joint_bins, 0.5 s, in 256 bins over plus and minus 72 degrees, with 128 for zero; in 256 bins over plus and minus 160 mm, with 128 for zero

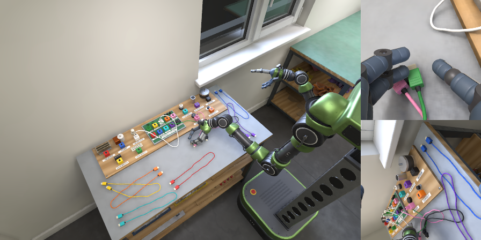R joints -7 -3 136 40 -49 143, 562 -70 1025, 69 37 -62, -44 -46 -77, 126, tips 0 -75 145, 12 74 146, -12 74 146. L joints 10 1 105 149 57 -43, 531 468 830, 2 86 -52, 96 -16 -22, 25, tips 0 22 146, 12 -21 147, -12 -20 147. Torso joints 537. Base. Camera -53 923 1995, 51 -33 -79, -56 -83 -2

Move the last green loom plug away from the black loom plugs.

128 128 128 128 128 128 255 128 128 128 128 128 128 128 128 128 127 131 122 126 126 131 27 128 128 128 128 128 128 128 129 127 128 128 128 128
